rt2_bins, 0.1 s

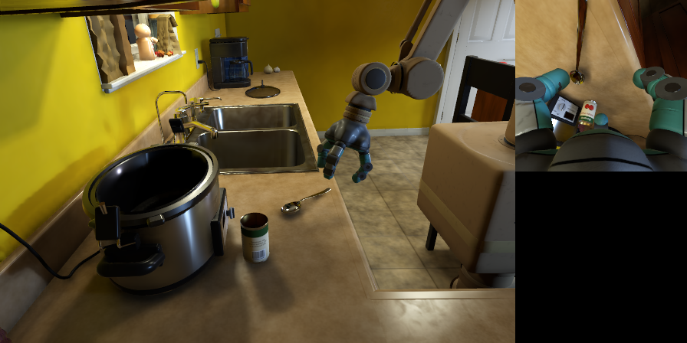R 73 -494 100, 18 -32 -93, 87 50 -1, 85, tips 0 -52 119, 46 27 119, -46 26 119. Camera 794 -643 446, -90 -5 -43, -3 100 -5

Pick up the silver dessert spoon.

0 121 123 125 125 140 137 91 128 128 128 128 128 128 128 128 128
